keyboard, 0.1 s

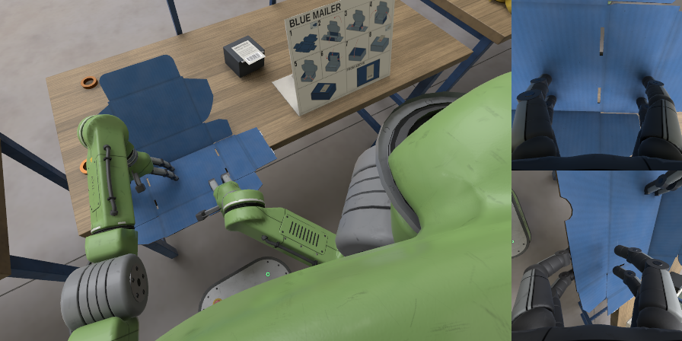R -92 665 264, -28 84 46, -39 -54 75, 54, tips 18 -36 147, 18 34 146, -18 34 147, -18 -34 147. L -320 674 307, 0 100 1, -88 0 -47, 126, tips 19 75 147, 18 -74 147, -18 -74 146, -18 75 146. Base. Camera 1488, 0 89 46, 100 0 0

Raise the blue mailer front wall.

R> a1 r7 w4 k3 x14
